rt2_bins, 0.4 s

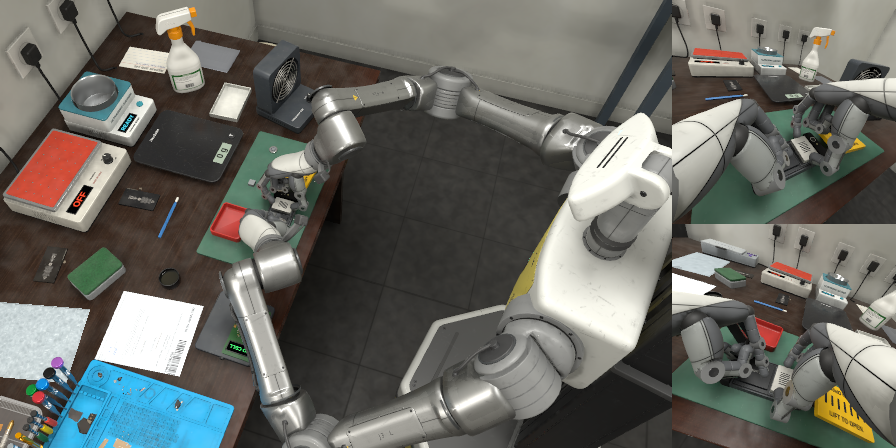R 644 63 35, -5 30 -95, 99 15 -1, 22, tips 15 24 123, 17 76 124, 7 49 67, -11 47 60. L 635 97 34, 3 -70 -71, -100 -4 -1, 0, tips 23 -48 87, 18 -53 135, 6 -47 80, -11 -44 71. Camera 191 632 1109, 26 -46 -85, -86 -51 1

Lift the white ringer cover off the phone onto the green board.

0 152 131 137 129 126 128 237 128 128 128 128 128 128 128 128 128 128 128 128 127 132 142 126 127 130 255 128 128 128 128 128 128 128 128 128 128 128 128
